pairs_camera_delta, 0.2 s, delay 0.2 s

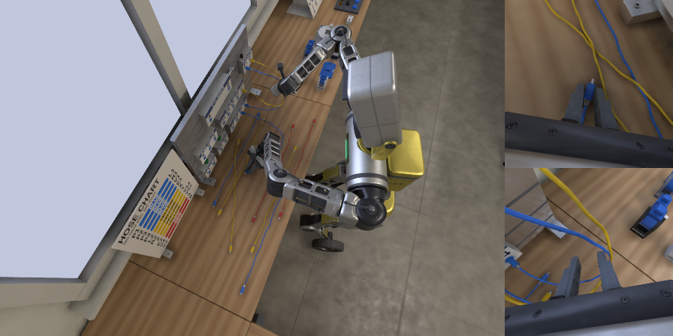R 131 -400 1252, -10 -27 96, 86 -50 -5, 27. L -16 12 1245, -49 66 58, -56 -74 37, 16. Base. Camera 1155, -6 -41 -91

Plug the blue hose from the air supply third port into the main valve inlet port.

L: position x=+2 y=-1 z=+0 rotation rx=+0.0 ry=+0.1 rz=+0.0 | base forward=+0 left=+0 turn_left=+0.0
